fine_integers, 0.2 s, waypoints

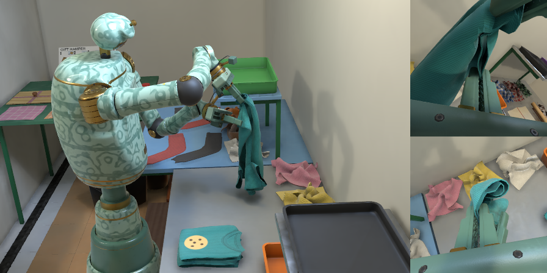R 527 -36 434, 63 -13 -76, -22 -98 -1, 5. L 519 -66 352, 79 -60 -11, -52 -75 40, 3. Base. Camera 417 -1736 1027, -2 92 -40, 100 0 -5
52658,-3649,43425,28726,-3191,10513,498,51927,-6596,35180,19292,-2271,14897,314,0,0,0

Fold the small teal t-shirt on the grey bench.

52654,-3650,43442,28713,-3214,10521,420,51923,-6595,35184,19293,-2299,14907,601,-1,5,0
